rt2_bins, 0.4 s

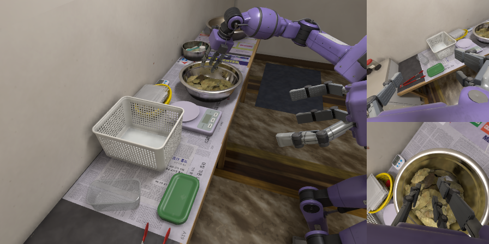R 679 -463 148, 39 -13 -91, -87 -36 -32, 38. L 457 245 407, 83 -24 -50, -35 -93 -14, 128. Camera 577 643 722, 15 -75 -65, -98 -19 -1

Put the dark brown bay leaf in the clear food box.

0 132 126 124 130 139 113 180 128 128 128 128 128 128 0
